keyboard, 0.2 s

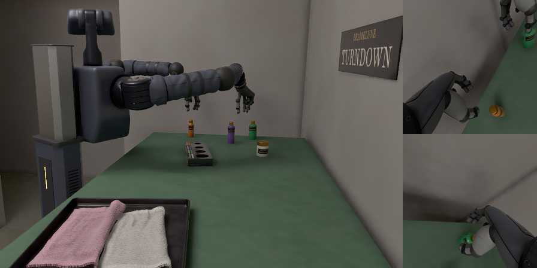R 207 261 1768, -1 100 -2, 60 2 80, 54, tips 15 12 124, 24 81 125, 6 82 125, -10 40 66, -21 39 59. L -46 260 1820, 0 100 -1, -60 -1 -80, 43, tips 15 -18 124, 23 -76 126, 7 -76 125, -10 -40 66, -22 -39 60. Base. Camera 404, 0 21 98, 100 -1 0

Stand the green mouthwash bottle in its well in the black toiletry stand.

R> d28 f8 s8 e6 L> a3 f9 s24 i1 e6
